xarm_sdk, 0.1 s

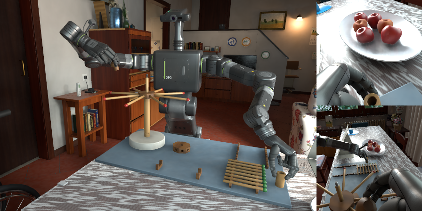R 489 -200 410, -51 39 -76, 53 84 8, 30, tips 15 25 125, 23 70 125, 6 69 125, -10 43 56, -22 42 51. L 628 500 57, 42 -6 -91, -16 -99 -1, 22, tips 15 -26 125, 24 -63 126, 6 -64 126, -10 -40 66, -22 -39 59. Base. Camera 1423 279 476, -93 -27 -24, -28 96 1
right.set_servo_cartesian([489.3, -200.0, 409.7, 173.9, -39.8, 151.9])
right.set_gripper_position(263)
right.move_thumb(15.1, 24.7, 124.6)
right.move_index(23.3, 69.5, 124.9)
right.move_middle(6.1, 69.3, 125.4)
right.move_ring(-9.7, 43.5, 55.5)
right.move_little(-21.9, 41.5, 50.9)
left.set_servo_cartesian([627.8, 500.2, 56.5, -179.6, -25.0, -9.6])
left.set_gripper_position(198)
left.move_thumb(15.0, -26.4, 125.3)
left.move_index(24.2, -63.3, 126.0)
left.move_middle(5.9, -64.3, 125.8)
left.move_ring(-10.2, -40.3, 66.0)
left.move_little(-21.6, -38.8, 59.3)
base.move(0.0, 0.0, 0.0)

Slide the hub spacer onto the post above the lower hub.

right.set_servo_cartesian([489.4, -199.8, 409.7, 173.8, -39.8, 151.9])
right.set_gripper_position(132)
right.move_thumb(17.1, 36.7, 121.6)
right.move_index(22.6, 64.4, 123.8)
right.move_middle(6.1, 63.5, 123.3)
right.move_ring(-9.8, 42.8, 55.8)
right.move_little(-21.5, 41.5, 50.9)
left.set_servo_cartesian([627.7, 500.1, 56.3, -179.7, -25.0, -9.6])
left.set_gripper_position(57)
left.move_thumb(16.0, -38.4, 121.3)
left.move_index(23.2, -59.3, 124.0)
left.move_middle(5.9, -61.3, 123.8)
left.move_ring(-10.2, -40.3, 63.0)
left.move_little(-20.5, -38.8, 56.3)
base.move(0.0, -0.1, 0.0)
